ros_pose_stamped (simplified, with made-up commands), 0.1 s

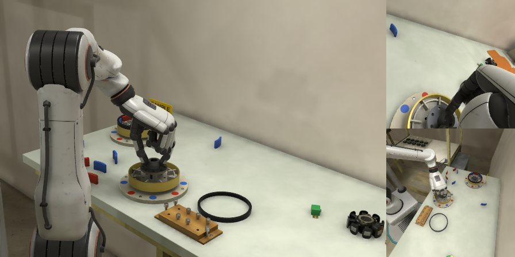R 375 347 935, 0 0 -100, 92 -39 0, 12, tips 22 43 176, 22 89 178, 10 64 89, -15 60 80, -31 60 73. Base. Camera -106 -846 1544, 41 83 -37, 90 -43 4
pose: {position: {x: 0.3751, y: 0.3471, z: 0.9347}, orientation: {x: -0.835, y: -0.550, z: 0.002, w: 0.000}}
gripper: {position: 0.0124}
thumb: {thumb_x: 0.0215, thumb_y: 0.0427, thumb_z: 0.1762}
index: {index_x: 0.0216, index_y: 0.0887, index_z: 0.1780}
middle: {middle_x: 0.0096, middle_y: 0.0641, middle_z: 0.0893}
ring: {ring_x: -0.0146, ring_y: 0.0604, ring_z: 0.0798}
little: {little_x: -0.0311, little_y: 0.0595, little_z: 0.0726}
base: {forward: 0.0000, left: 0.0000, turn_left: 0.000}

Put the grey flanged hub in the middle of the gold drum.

pose: {position: {x: 0.3754, y: 0.3478, z: 0.9330}, orientation: {x: -0.835, y: -0.550, z: 0.003, w: -0.004}}
gripper: {position: 0.0000}
thumb: {thumb_x: 0.0223, thumb_y: 0.0574, thumb_z: 0.1723}
index: {index_x: 0.0236, index_y: 0.0746, index_z: 0.1739}
middle: {middle_x: 0.0095, middle_y: 0.0643, middle_z: 0.0895}
ring: {ring_x: -0.0149, ring_y: 0.0609, ring_z: 0.0794}
little: {little_x: -0.0303, little_y: 0.0593, little_z: 0.0731}
